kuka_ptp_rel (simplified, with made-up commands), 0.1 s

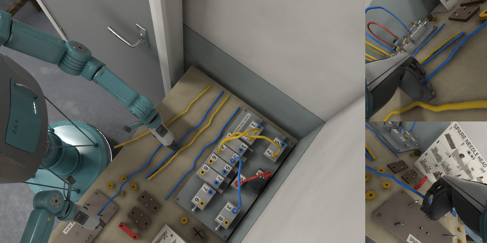R joints 55 70 -97 141 12 -92 119, 314 -311 85, 0 0 -100, 80 -59 0, 0, tips 17 42 105, 19 58 108, 6 45 63. L joints 49 -1 -55 51 36 -45 -3, 556 -34 -3, 0 0 -100, -74 67 0, 16, tips 17 -25 106, 17 -69 107, 7 -43 74. Torso joints 360. Base. Camera 630 -332 1406, 0 26 -97, 100 -4 -1

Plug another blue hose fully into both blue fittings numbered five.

R: PTP_REL {A1 0.01, A2 -0.04, A3 0.01, A4 -0.01, A5 0.03, A6 -0.05, A7 -0.01}
L: PTP_REL {A1 -0.05, A2 0.01, A3 0.00, A4 -0.06, A5 0.03, A6 0.09, A7 -0.06}
L: GRIP(13.9)
L: SET_thumb({thumb_x 0.5, thumb_y -1.3, thumb_z -0.2})
L: SET_index({index_x 0.7, index_y 2.6, index_z -0.9})
